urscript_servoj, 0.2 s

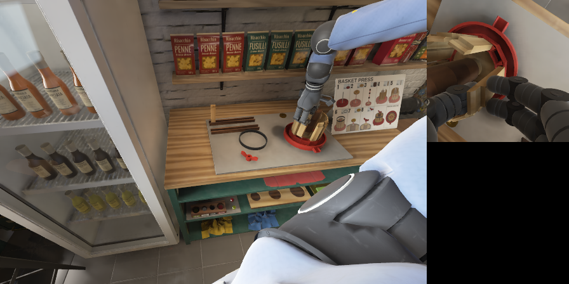R joints 15 123 -33 122 -66 5 19, 415 -769 170, 0 -25 -97, -5 97 -25, 7, tips 0 -33 177, 15 -4 167, -15 -4 168. Torso joints 618. Base. Camera 120 -56 639, 60 -41 -68, -57 -82 0
servoj([0.2540, 2.1391, -0.5714, 2.1296, -1.1457, 0.0888, 0.3359])
rq_move(244)
set_thumb([0.000, -0.033, 0.177])
set_index([0.015, -0.004, 0.167])
set_middle([-0.015, -0.004, 0.168])
set_torso([0.618])
set_base([0.000, 0.000, 0.0000])

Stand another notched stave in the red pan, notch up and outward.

servoj([0.2316, 2.1229, -0.5659, 2.1253, -1.1478, 0.0496, 0.3605])
rq_move(255)
set_thumb([0.000, -0.022, 0.174])
set_index([0.015, -0.011, 0.162])
set_middle([-0.015, -0.011, 0.164])
set_base([0.000, 0.000, 0.0004])
